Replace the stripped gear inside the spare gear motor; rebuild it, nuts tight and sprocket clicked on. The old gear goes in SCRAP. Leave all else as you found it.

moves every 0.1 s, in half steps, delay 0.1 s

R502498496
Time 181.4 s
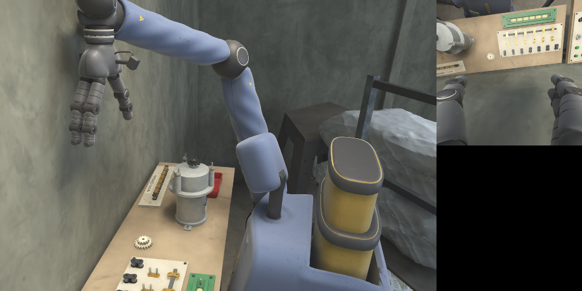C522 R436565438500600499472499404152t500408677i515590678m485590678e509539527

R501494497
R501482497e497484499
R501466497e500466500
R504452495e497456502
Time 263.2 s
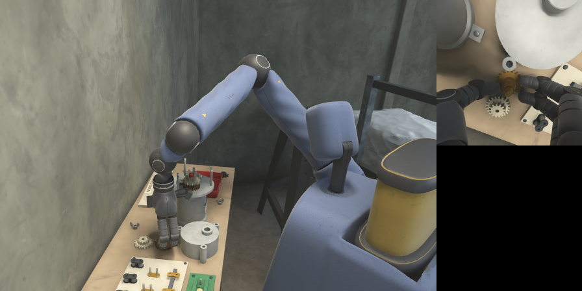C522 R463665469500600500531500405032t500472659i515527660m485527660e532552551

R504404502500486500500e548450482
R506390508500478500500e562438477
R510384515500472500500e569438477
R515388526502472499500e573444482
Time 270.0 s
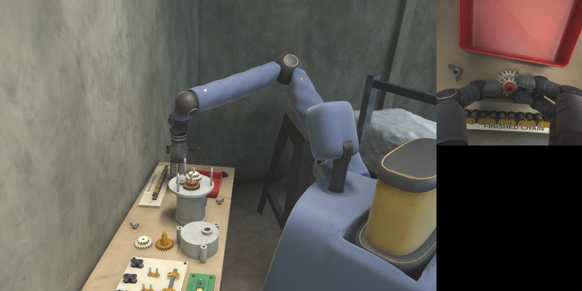C522 R464669565500600500495500400026t500473659i515522660m485522660e569556592

Rm500505500
Rt500499500
hold
R499494498
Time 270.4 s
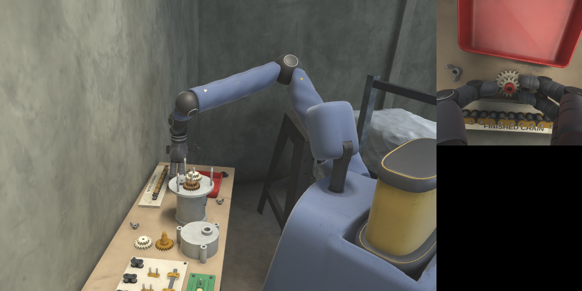C522 R464669565500600500495500400036t500470659i515528660m485528660e569556592

R499476498500502500500
R501456497500506500500
R503434493500518500500e513474479
R502422492502530499500e514468474
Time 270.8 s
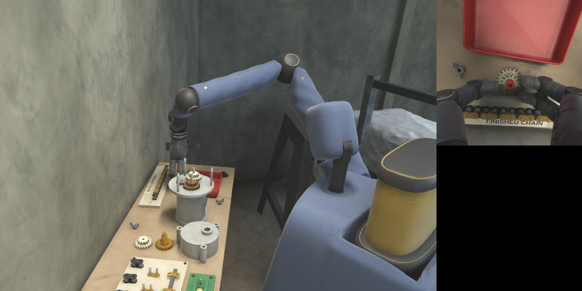C522 R464665565500600499494499400036t500470659i515529660m485528660e570554591

R503408483502538499500e517452457
R506402477500544500500e522442447
R509400467500544500500e527436436
R514408459500542500500e524442436
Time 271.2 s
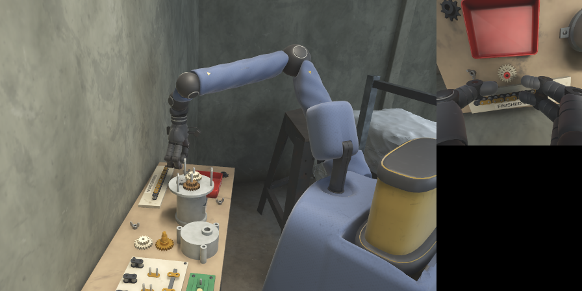C522 R465647563500600500468500405036t500470659i515529660m485528660e575544582

R517420450502542499500e520458451
R520430441500542500500e519462453
R523440431499542498500e522464454
R526448420500540500500e517472464
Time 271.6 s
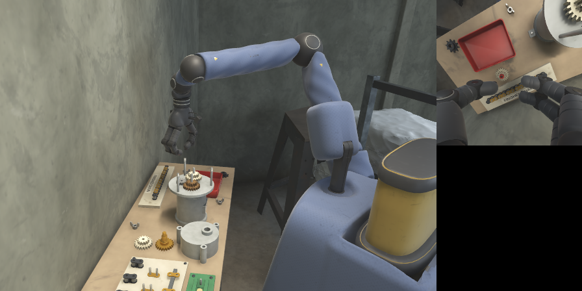C522 R468629553500600500440500420036t500470659i515529660m485528660e581533570

R529460411500542500500e510486483
R531470407499544498500e506494494
R532482404499544498500e509490484
R530490405500544500500e512486478
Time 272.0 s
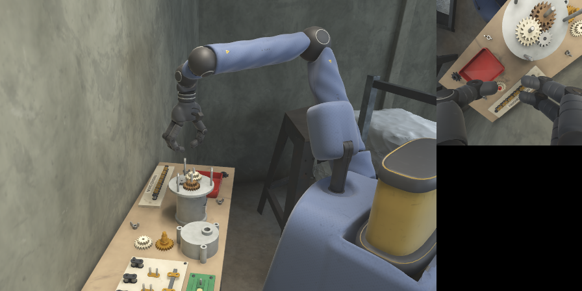C522 R475620535500600500418500443036t500470659i515529660m485528660e584528565

R528496413500538500500e505492489
R524500428497530499500e495502503
R517504447497524499500
R513504462497518499500
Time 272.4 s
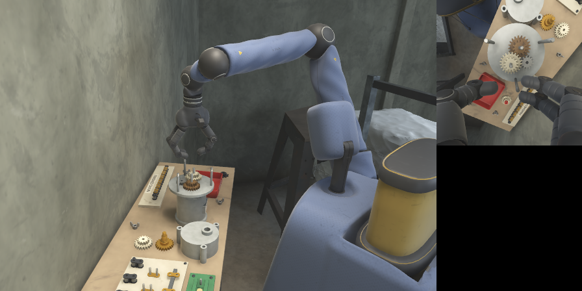C522 R481619517500600501405500468036t500470659i515529660m485528660e585526561

R506498477
hold
hold
R501500497500500500500
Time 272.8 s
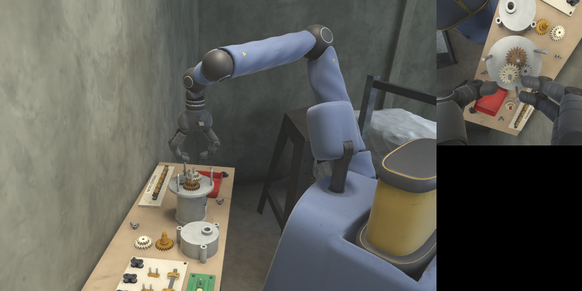C522 R482619512500600500403500476036t500470659i515529660m485528660e585527562

hold
hold
R499522496500490500500
R499546496500482500500
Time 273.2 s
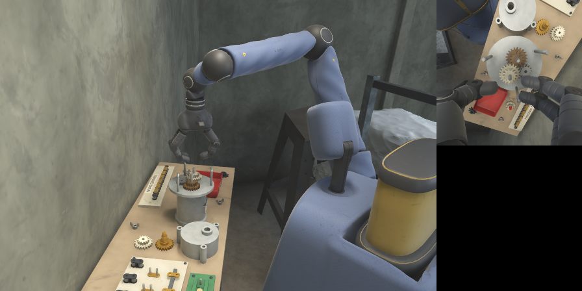C522 R482619512500600500403500476036t500470659i515529660m485528660e585527562

R499552498500484500500e483518521
R499542498500490500500
R501532494500494500500
R499520496
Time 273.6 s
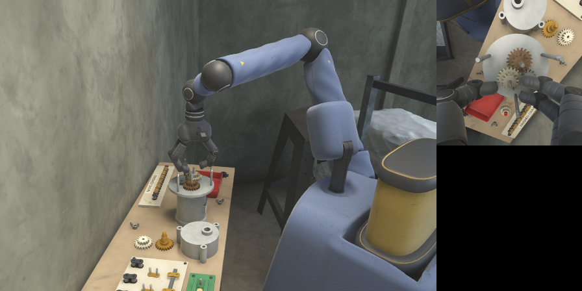C522 R482629512500600500406500466036t500470659i515529660m485528660e581530566

R501508497
hold
hold
Rt500506500i500495500m500495500
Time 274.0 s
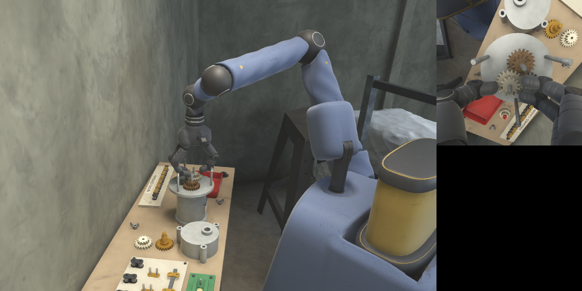C522 R482632512500600500406500465036t500470659i515529660m485528660e580531568

Rt500507500
Ri500495500m500495500
Ri500495500m500495500
Rt500498500i500495500m500495500
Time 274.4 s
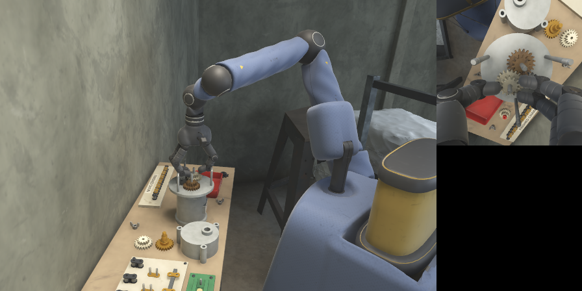C522 R482632512500600500406500465026t500475659i515524660m485524660e580531568

Ri500495500m500499500
Rt500500499i500499499m500499499
Rt500503498i500499498m500498498
Rt500505498i500498498m500496498
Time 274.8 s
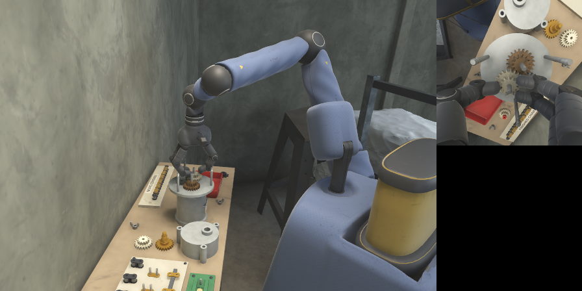C522 R482632512500600500406500465025t500474659i515520661m485521661e580531568

hold
Rt500506498i500496499m500495498
hold
hold
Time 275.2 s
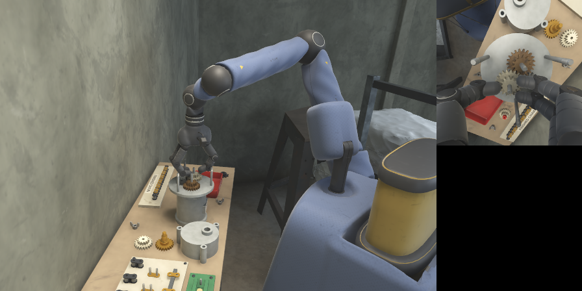C522 R482632512500600500406500465024t500474659i515521660m485522660e580531568

R499478498m500494498
R499458498
R501446497e520478472
R498446497500498500500
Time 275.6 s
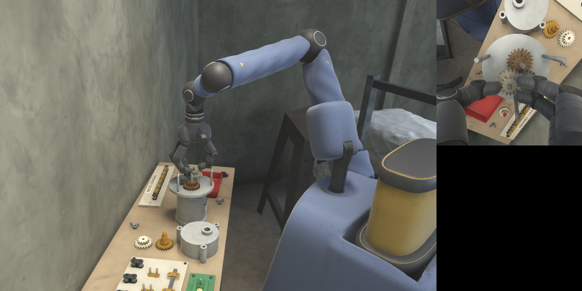C522 R482628512500600500406500465024t500475659i515521660m485522661e582530566

R483456492502482499500
R462468490502464499500
R436488483502446499500e461486442
R416504479500436500500e446492438
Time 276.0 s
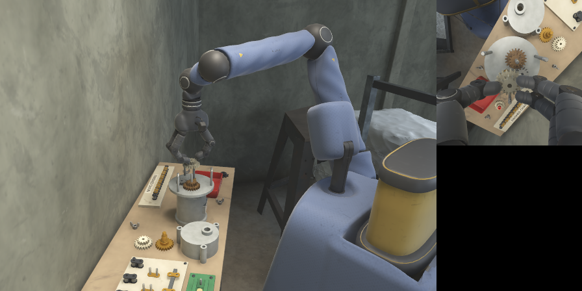C522 R479619511500600500412500453024t500475659i515521660m485522661e582525558

R406524479500428500500e433500439
R407538481500424500500e428506447
R416556482501422502500e430514458
R426572483499422503500e435520471
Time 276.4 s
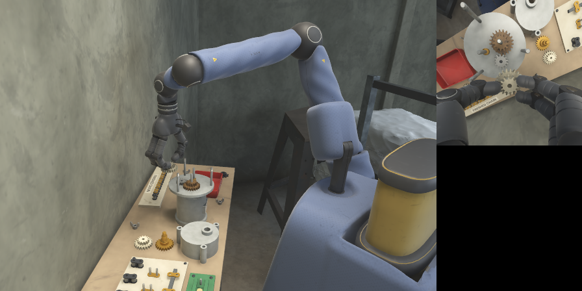C522 R460623508501600500447500415024t500475659i515521660m485522661e569525544

R439588485499420503500e440526483
R452600489499418503500e444528489
R467608491499416503500e451528495
R478606493498418501500e456526499
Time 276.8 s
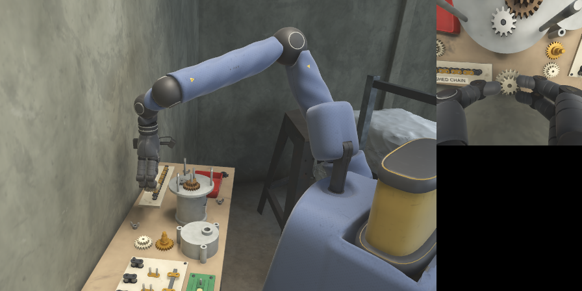C522 R446642505501600500503500400024t500475659i515521660m485522661e555529537

R489594495499430503500e464522500
R495580496499442503500e471518500
R499558498499460503500
R502540499500476500500t500504498i500497499m500495498
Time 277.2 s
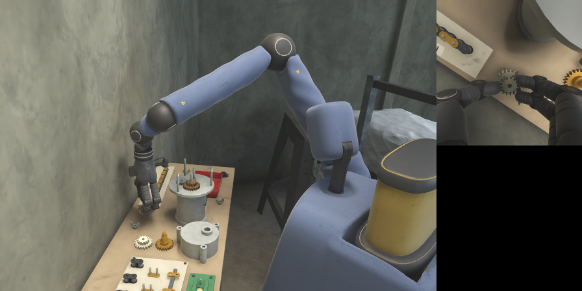C522 R442662504501600500553500415024t500475659i515521660m485522661e547534535

R502524499500488500500t500501499i500499499m500498499
R501516497t500499500i500501500m500501500
Rt500498500i500503500m500503500
Rt500496500i500504500m500504500
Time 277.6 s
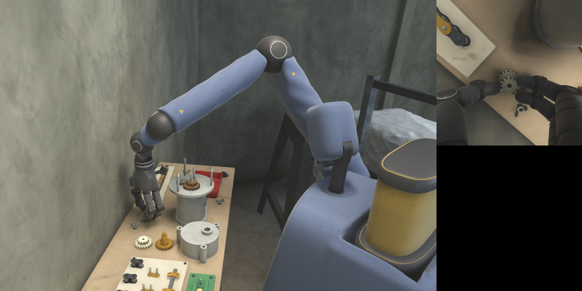C522 R442669504501600500563500422024t500474659i515521660m485522661e545535536

Rt500495500i500505500m500505500
Rt500497500i500506500m500505500
hold
hold
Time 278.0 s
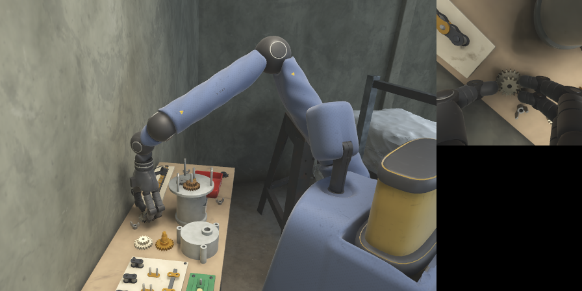C522 R442669504500600500562500422034t500470659i515526660m485527661e544536536

R502478499i500501500
R502454499m500500499
R501430497501498502500
R501416497500496500500e534470475
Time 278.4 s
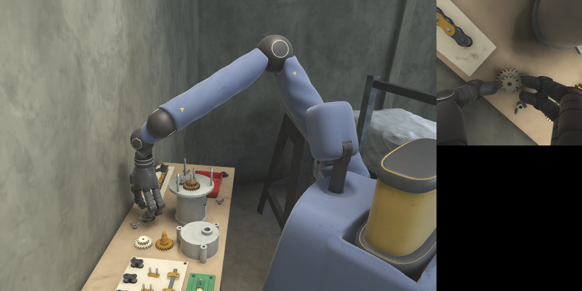C522 R443665504500600500562500422037t500469659i515529660m485529661e546534536

R499400498500494500500
R502390499500494500500
R503388498500492500500
R511394498
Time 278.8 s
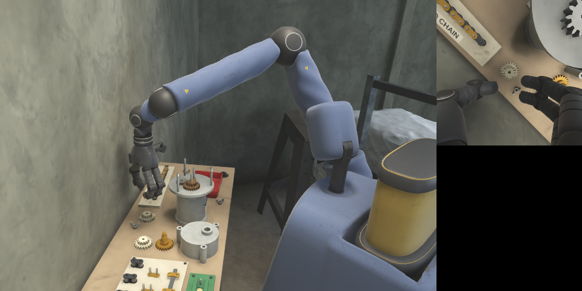C522 R443645504499600500565500424036t500469659i515529660m485528660e555527530

R525408495502494499500e547470466
R543422495502494499500e557468474
R566440494500494500500e568470493
R582456493499494498500e572476524
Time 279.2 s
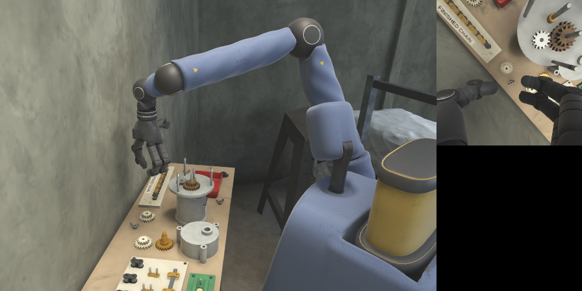C522 R448625504500600500569501428036t500469659i515529660m485528660e566520523

R595474491499494498500e568486548
R598488492499494498500e560496568
R589498493501494497500e553500561
R575502493e540504555
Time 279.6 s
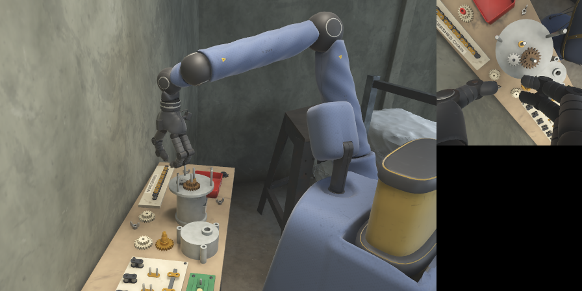C522 R467618502499600500572500431036t500469659i515529660m485528660e583516533

R558504492501496497500e524508549
R542506494e516508538
R521504495e507504517
Re501502504
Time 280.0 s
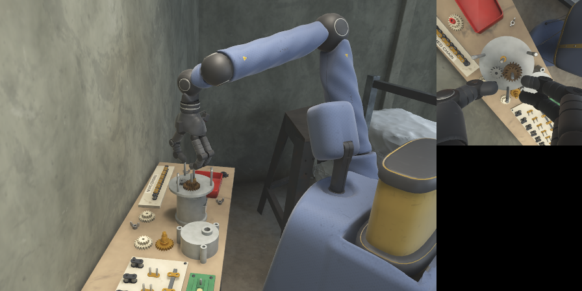C522 R480619502499600500574500433036t500469659i515529660m485528660e590517543

hold
hold
R501516497500494500500
R501536497500488500500
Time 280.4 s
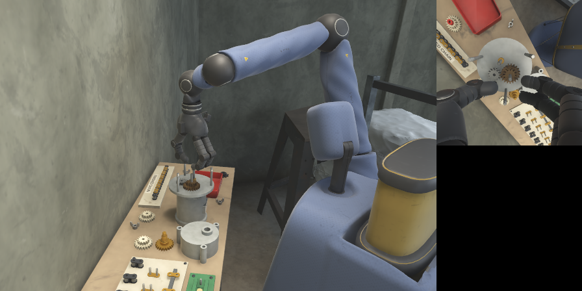C522 R481620502500600500574500433036t500469659i515529660m485528660e590517543

R501550497500484500500
R501550497500486500500
R499542496501492502500
R501530497
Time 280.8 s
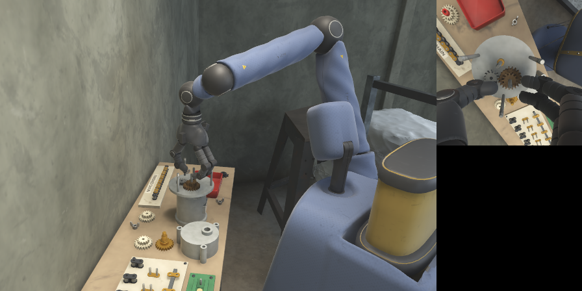C522 R481629502500600500580500440036t500469659i515529660m485528660e586520547

R501520497
R501514497
hold
hold
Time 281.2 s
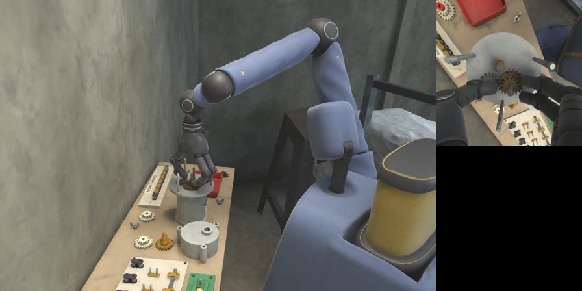C522 R481634502500600500581500441036t500469659i515529660m485528660e584521549

R501498497t500505500i500495500m500496500
Rm500495500
Rt500505500i500495500m500495500
Rt500503500i500495500m500495500
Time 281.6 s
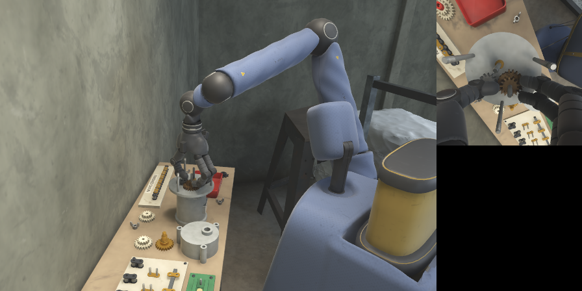C522 R481635501500600500581500441030t500473659i515526660m485526660e584521550

Rt500502500i500495500m500495500
Rt500499500i500495500m500495500
Rt500500498i500499499m500499499
Rt500502498i500498499m500499499
Rt500505497i500497498m500498498
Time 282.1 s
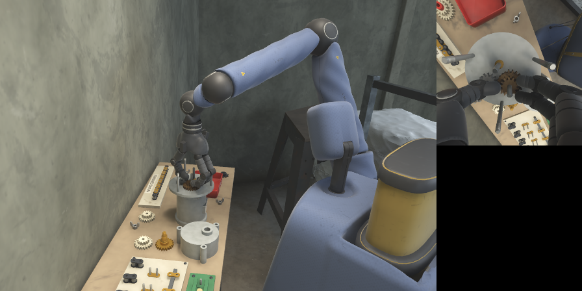C522 R481635501500600500581500441024t500474659i515521661m485521661e584521550

hold
Rt500506498i500495498m500495498
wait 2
R501480497t500505498
R501460497e517488482
R501448497e522484475
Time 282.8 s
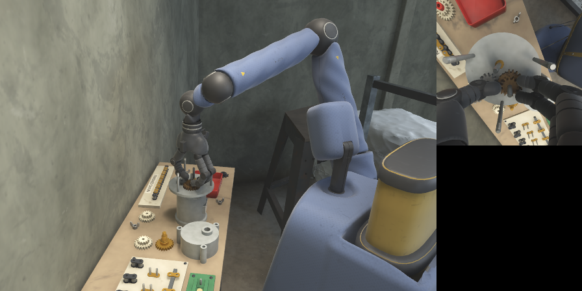C522 R481634502500600500581500441024t500475659i515522661m485522660e585521549

R498448497e520486477
R499448498500502500500e517488482
R499448503500506500500e509496496
R503454522500514500500e507504517
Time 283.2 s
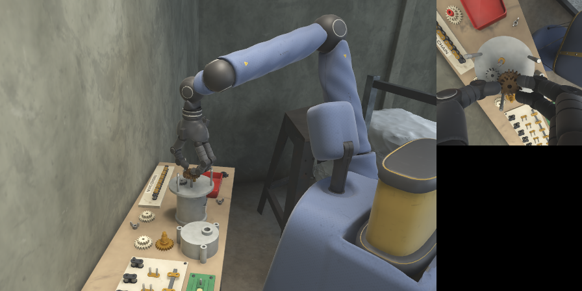C522 R481623502500600500581500441024t500475659i515521661m485521660e589518544

R509466545502522499500e513506523
R514488570502528499500e521508532
R516510588500532500500e525512544
R519528603500538500500
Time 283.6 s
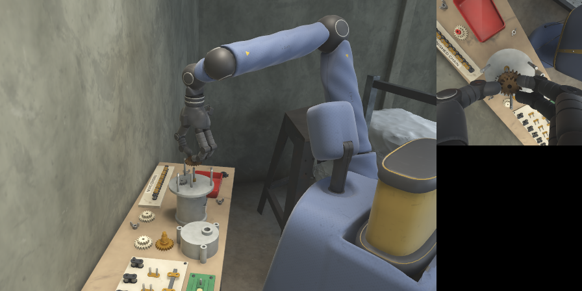C522 R483616511500600500571500430024t500475659i515521661m485521660e593519549

R519536610502540499500
R518544609502542499500
R517550604502542499500e515530562
R518562599502538499500e513532562
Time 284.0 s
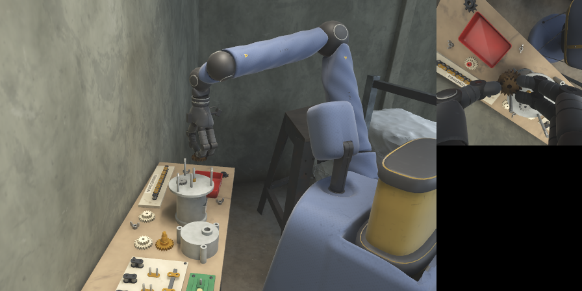C522 R486624534500600499548499412024t500475659i515521661m485521660e598524563

R517568590503532501500e508536562
R513578573503520501500e501538559
R510582558e495538554
R507578539e490534546
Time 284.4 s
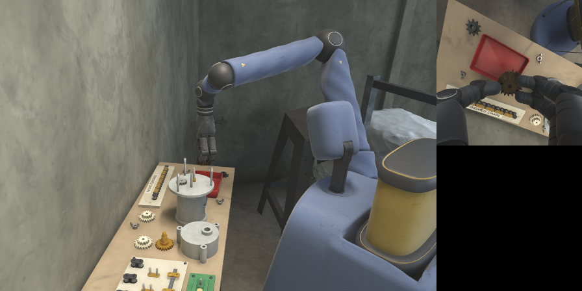C522 R490639554500600499526499404024t500474659i515521661m485521660e600532576

R505568521e487530538
R503554508e487524528
R501538502e489518519
R500520500
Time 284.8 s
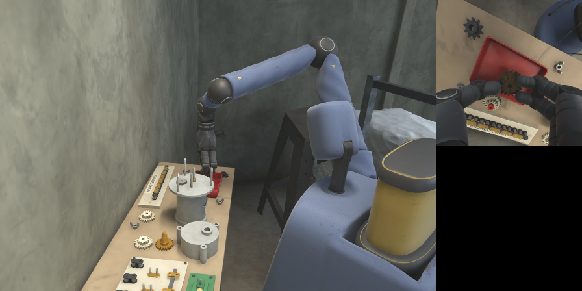C522 R491654560500600500526500403024t500474659i515521661m485521660e597538584

hold
hold
R499496496
hold
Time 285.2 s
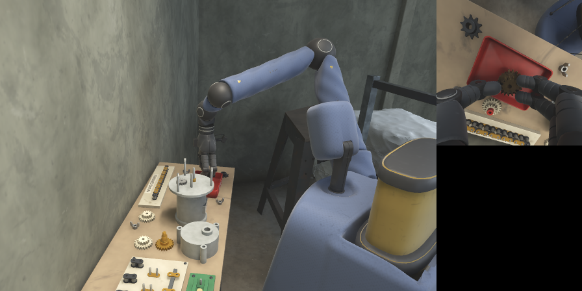C522 R491657561500600500526500403024t500474659i515521661m485521660e597539585

hold
R501520497
R501542497
R499546498
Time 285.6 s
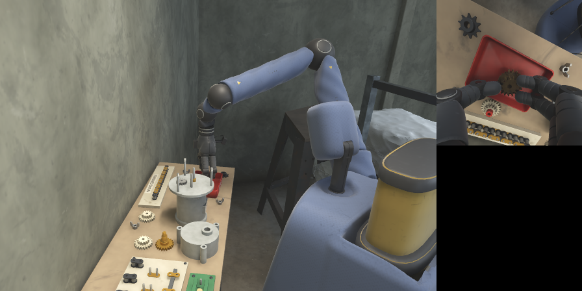C522 R491660560500600500526500403024t500474659i515521661m485521660e596540586

R499536498t500504498i500496498m500497499
R501522497t500501499i500499499m500499499e491510508
R501514497t500499500i500501500m500501500
Rt500498500i500502500m500502500
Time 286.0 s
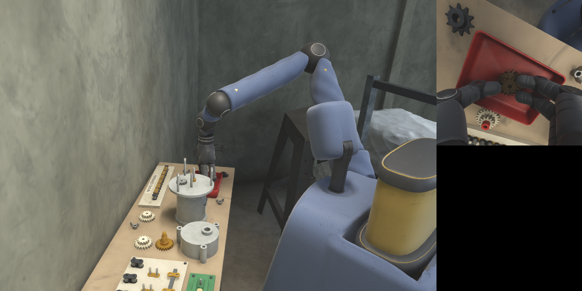C522 R491668561500600500526500403024t500474659i515521660m485521660e593543589

Rt500496500i500504500m500504500
Rt500496500i500505500m500504500
Rt500498500m500504500
hold
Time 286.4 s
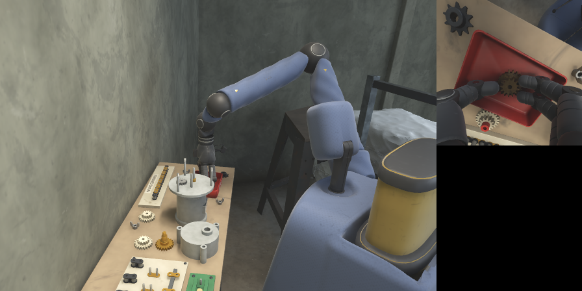C522 R491668560500600500526500403032t500471659i515526660m485525660e593543590

Rt500501500
R501494497t500499500i500502500m500502500
R501476497t500499500
R501454497
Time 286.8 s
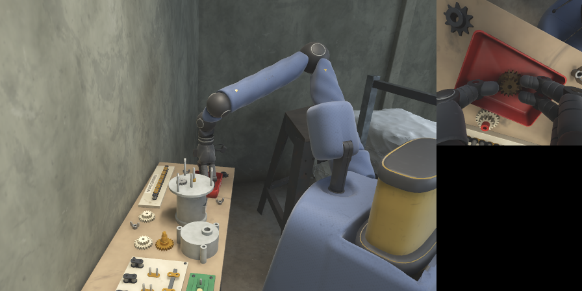C522 R491668560500600500526500403035t500470659i515528661m485528660e593543590

R499432496e522474475
R496416491e523466465
R493402483e518464459
R488396475e514462452
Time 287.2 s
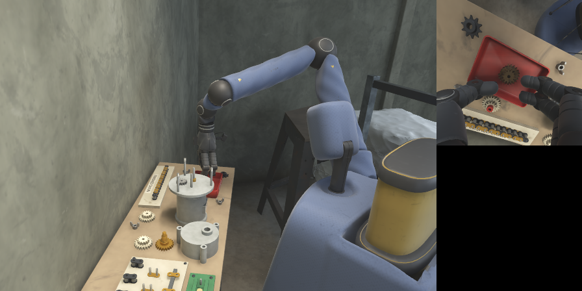C522 R491655560500600500526500403036t500470659i515528661m485528660e597538584

R483400463e502462446
R478410452500498500500e492464445
R474420443
R469428432
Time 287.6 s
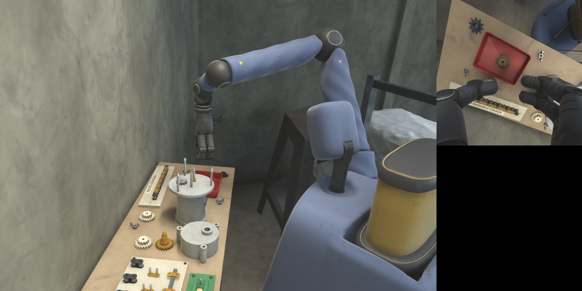C522 R487632552499600500527500404036t500470659i515529661m485528660e599530573

R462442422501498497500
R457452411e454480442
R453464402e449486445
R451474395e445492450
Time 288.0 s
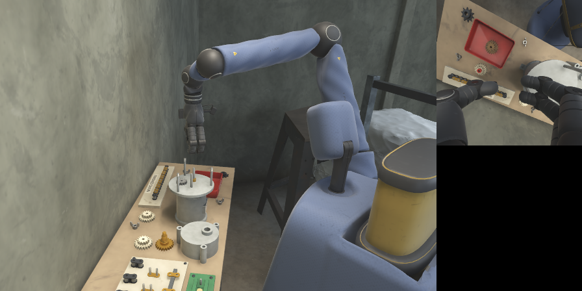C522 R478621535500600500528500404036t500470659i515529661m485528660e591524561

R449486392498498501500e439498452
R445494390
R446504387
R446512387500498500500
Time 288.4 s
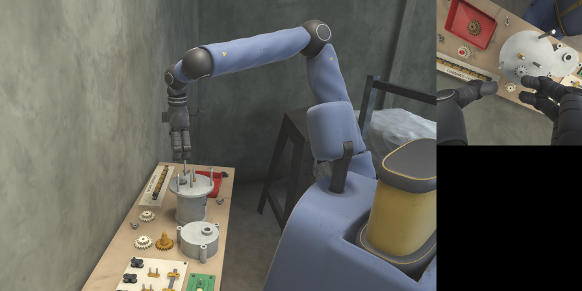C522 R467618512500600500529500404036t500470659i515529661m485528660e579523549

R448522390e425514454
R450530394e429518459
R456542402e428526469
R458554413498498501500e429532478
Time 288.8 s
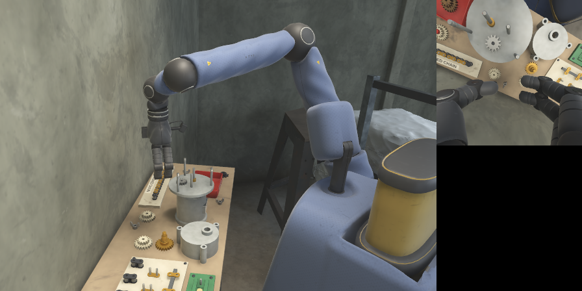C522 R456623489501600501529500404036t500470659i515529661m485528660e563525537

R462566426
R469576436
R476586451499498503500
R484590462
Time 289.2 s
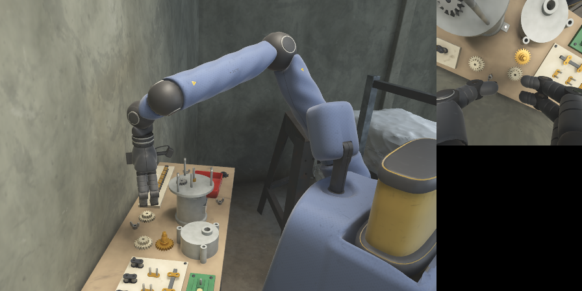C522 R449638474501600501530500405036t500470659i515529661m485528660e547532531

R492582477e455538519
R497574488e463534517
R498556494498498501500e473528518
R501540497e481522515
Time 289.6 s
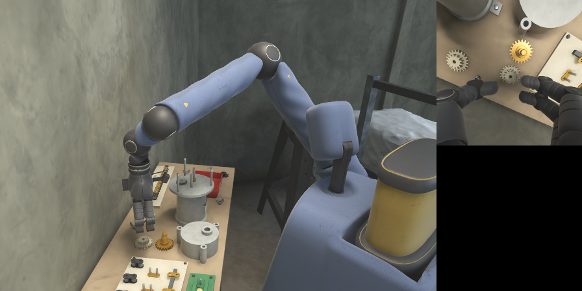C522 R446656470500600501531500405036t500470659i515529661m485528660e537540533

R502520499
hold
hold
hold
hold
